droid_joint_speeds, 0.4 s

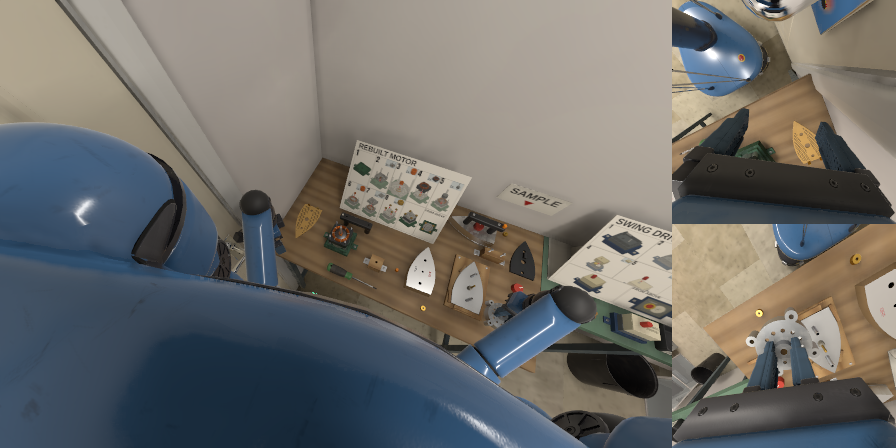R joints 32 -1 113 0 -111 -14, 365 -396 157, 0 -1 -100, 31 95 -1, 22. L joints 32 -14 125 0 -111 -70, 299 351 157, 1 0 -100, 61 79 0, 94. Torso joints 817. Base. Camera 88 27 903, 41 19 -89, 42 -91 0

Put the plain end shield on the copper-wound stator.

[-0.84, -0.17, 0.25, -0.02, -0.07, -0.05, 0.89, 0.00, 0.00, 0.00, 0.00, 0.00, 0.00, 0.00, 0.000, 0.000, 0.000, 0.000]
